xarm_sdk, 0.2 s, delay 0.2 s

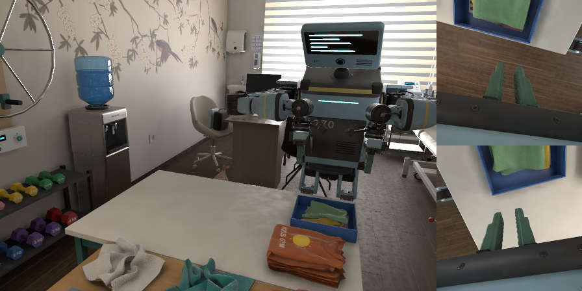R 443 -114 1015, 9 5 -99, 100 0 9, 20. L 445 131 1014, 9 -3 -100, -100 -1 -9, 17. Base. Camera 1666 1 1420, -90 -34 -28, -36 93 2
right.set_servo_cartesian([443.3, -114.4, 1015.0, 175.0, -2.8, 90.5])
right.set_gripper_position(153)
left.set_servo_cartesian([445.2, 131.1, 1014.1, -174.9, -2.0, -89.8])
left.set_gripper_position(130)
base.move(0.0, 0.0, 0.0)

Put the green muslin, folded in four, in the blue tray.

right.set_servo_cartesian([444.9, -119.2, 1020.0, 175.1, -2.6, 90.4])
left.set_servo_cartesian([446.1, 134.3, 1019.5, -175.0, -1.9, -89.8])
base.move(0.1, -0.2, 0.0)
